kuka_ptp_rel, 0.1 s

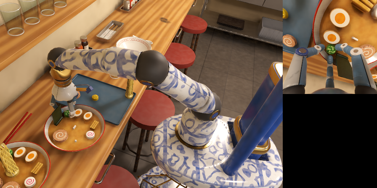R joints -32 45 -51 85 36 69 -93, 579 0 972, -1 -1 -100, 37 93 -1, 33, tips 0 -24 146, 21 12 146, -21 13 146. Torso joints 535. Base. Camera 324 642 1721, -3 -72 -69, -99 -7 11

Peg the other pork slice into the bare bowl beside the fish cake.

PTP_REL {A1 1.85, A2 -0.07, A3 -0.33, A4 -1.57, A5 -0.25, A6 1.52, A7 0.76}
GRIP(35.2)
SET_thumb({thumb_x 0.0, thumb_y -1.2, thumb_z 0.0})
